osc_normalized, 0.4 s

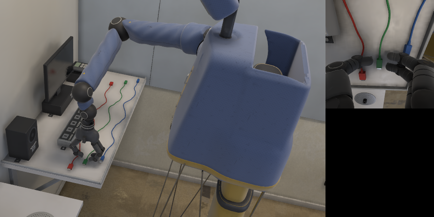R 567 -29 19, -1 5 -100, -100 -8 1, 31, tips 0 -27 158, 15 26 160, -15 26 160. Base. Camera 25 1228 1289, 14 -81 -57, -96 -25 13

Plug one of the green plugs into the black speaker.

[0.004, 0.001, -0.088, 0.000, 0.000, 0.000, 0.59, 0.000, 0.000, 0.000, 0.000, 0.000, 0.000, 0.000, 0.000, 0.000, 0.000, 0.000, 0.000]
